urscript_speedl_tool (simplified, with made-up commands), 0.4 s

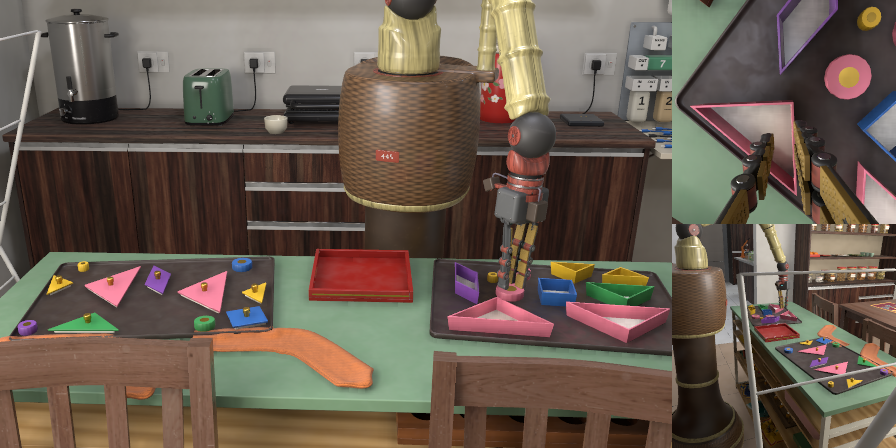R 334 581 1225, -6 100 -3, 81 7 58, 22. Base. Camera 675, 0 36 93, 100 0 0

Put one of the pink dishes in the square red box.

speedl(in_tool([-0.008, 0.004, 0.012, 0.00, 0.00, 0.00]), a=5)
rq_move(213)
set_base([0.000, 0.000, 0.000])
